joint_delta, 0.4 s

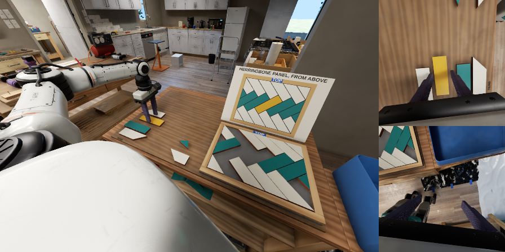R joints -14 126 33 119 -52 85 -138, 345 -293 252, 0 0 -100, 0 -100 0, 128. L joints 102 87 -108 79 92 -84 -75, 376 614 54, 0 -1 -100, -92 -40 0, 56. Torso joints 397. Base. Head 46 42. Camera 128 60 493, 52 53 -67, 72 -70 0

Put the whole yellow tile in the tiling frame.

L483500493478500524448500 B500500500
